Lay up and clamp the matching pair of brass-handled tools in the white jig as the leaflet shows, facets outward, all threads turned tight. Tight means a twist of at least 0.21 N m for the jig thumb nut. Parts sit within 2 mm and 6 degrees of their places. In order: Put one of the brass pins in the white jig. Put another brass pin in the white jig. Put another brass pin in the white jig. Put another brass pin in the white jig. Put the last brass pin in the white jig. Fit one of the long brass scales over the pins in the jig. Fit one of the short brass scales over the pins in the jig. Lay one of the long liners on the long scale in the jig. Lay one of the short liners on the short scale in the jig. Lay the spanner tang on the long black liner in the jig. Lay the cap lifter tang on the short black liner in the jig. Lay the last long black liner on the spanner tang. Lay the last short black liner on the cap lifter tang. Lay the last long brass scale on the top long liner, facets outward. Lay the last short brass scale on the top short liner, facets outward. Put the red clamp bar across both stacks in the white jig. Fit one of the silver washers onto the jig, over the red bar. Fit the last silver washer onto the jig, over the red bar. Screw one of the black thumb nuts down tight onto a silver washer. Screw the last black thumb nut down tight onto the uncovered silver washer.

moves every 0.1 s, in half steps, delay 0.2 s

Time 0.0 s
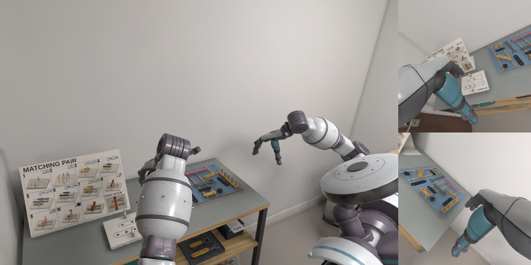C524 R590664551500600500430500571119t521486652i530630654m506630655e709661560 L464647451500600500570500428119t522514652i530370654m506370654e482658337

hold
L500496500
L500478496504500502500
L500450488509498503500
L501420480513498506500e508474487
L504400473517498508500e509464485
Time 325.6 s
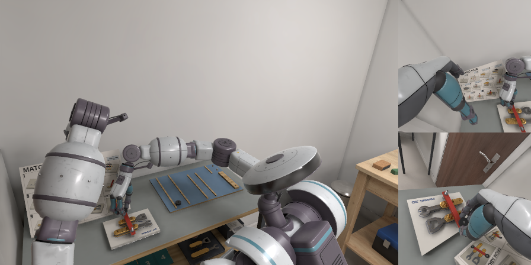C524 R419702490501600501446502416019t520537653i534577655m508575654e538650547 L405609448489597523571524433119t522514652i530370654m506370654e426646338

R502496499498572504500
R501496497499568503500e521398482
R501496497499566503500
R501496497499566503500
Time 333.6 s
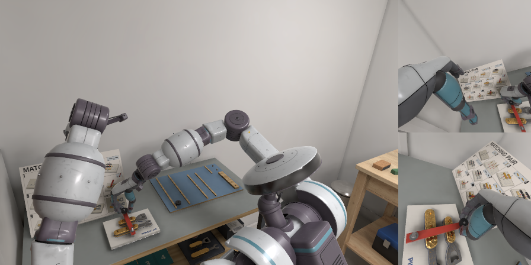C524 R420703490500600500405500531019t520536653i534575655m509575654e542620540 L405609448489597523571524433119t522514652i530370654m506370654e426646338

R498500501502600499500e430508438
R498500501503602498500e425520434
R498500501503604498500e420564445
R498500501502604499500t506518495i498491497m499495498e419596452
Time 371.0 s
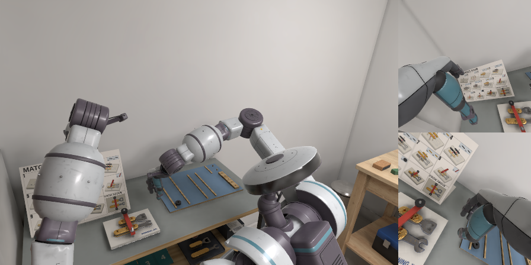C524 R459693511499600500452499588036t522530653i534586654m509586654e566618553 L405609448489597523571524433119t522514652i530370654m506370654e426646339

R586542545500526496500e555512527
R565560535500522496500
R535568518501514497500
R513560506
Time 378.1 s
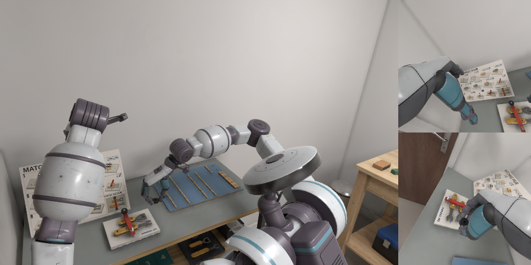C524 R454688489498600501406499466020t522537653i534578654m509578654e573638564 L405609448489597523571524433119t522514652i530370654m506370654e426646339

R475500468500462500500
R475502468500462500500
R475502468500462500500e451528484
R475502468500462500500e449526480
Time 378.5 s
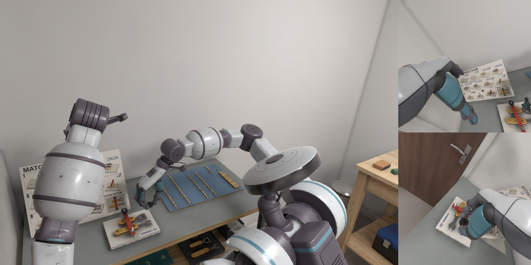C524 R449688482498600500419499441020t522537653i534578654m509578654e563645561 L405609448489597523571524433119t522514652i530370654m506370654e426646339

R476500466500462500500e447524477
R476502466500462500500
R475502468500462500500
R475504468500462500500
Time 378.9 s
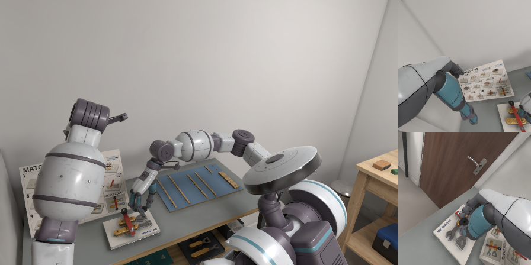C524 R444688475498600500439499421020t522537653i534578654m509578654e552651557 L405609448489597523571524433119t522514652i530370654m506370654e426646339

R475506468500462500500
R475510468500462500500
R477520467500472500500e452518466
R478528469503484501500e463508472
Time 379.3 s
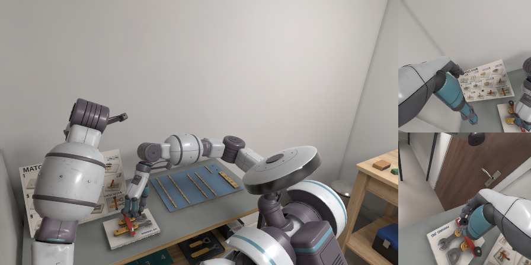C524 R439689469498600499464498407020t522537653i534578654m509578654e540657549 L405609448489597523571524433119t522514652i530370654m506370654e426646339

R485530481e480508484
R496526493500498500500
R500516500
R501506502
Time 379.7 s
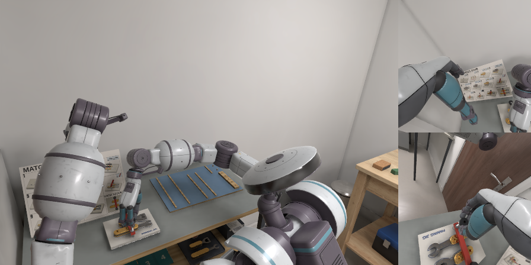C524 R435695463498600500474499403020t522537653i534578654m509578654e535660545 L405609448489597523571524433119t522514652i530370654m506370654e426646338

hold
hold
R501504497
R502506496
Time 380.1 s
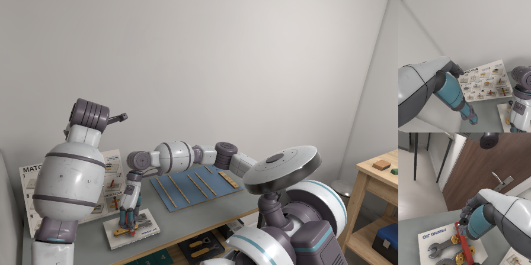C524 R435696463498600499474498403020t522537653i534578654m509578654e535660546 L405609448489597523571524433119t522514652i530370654m506370654e426646338

R502506499
R500504500
R500504500t502516496i499491497
R500504500
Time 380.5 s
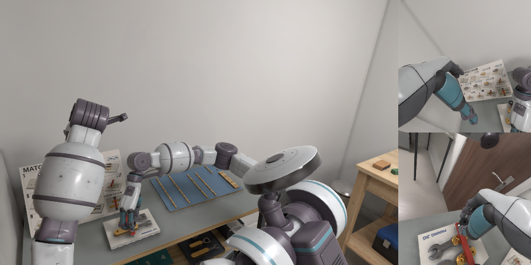C524 R435697463498600499474499403020t522537653i534578654m509578654e535661546 L405609448489597523571524433119t522514652i530370654m506370654e426646338

R500504500
R500506500
R500508500
R500508500
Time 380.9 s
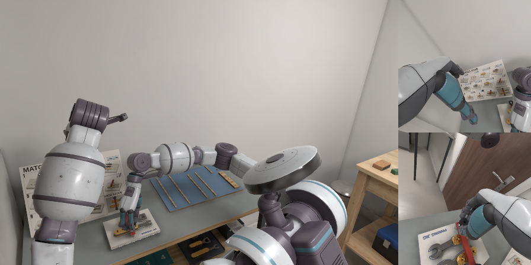C524 R435698463498600499474498403020t522537653i534577654m509577654e535662546 L405609448489597523571524433119t522514652i530370654m506370654e426646338

hold
R500502500
hold
hold
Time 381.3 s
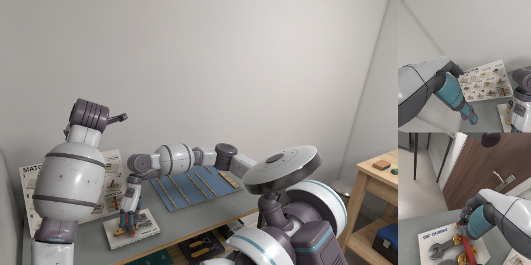C524 R435699463498600499474498403020t522537653i534577654m509577654e535662546 L405609448489597523571524433119t522514652i530370654m506370654e426646338

hold
R500508500
R500514500
R500512500
hold
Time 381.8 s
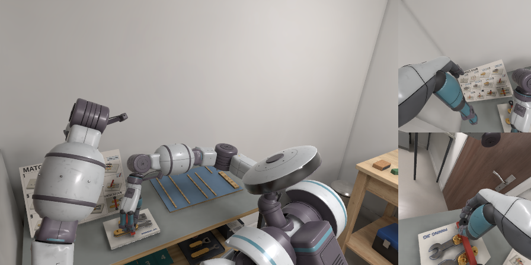C524 R435700463498600499474498403020t522537653i534577654m509577654e535663546 L405609448489597523571524433119t522514652i530370654m506370654e426646338

hold
R500500500500516500500e510486508
R500500500500534500500
R502500499498554501500e536464527
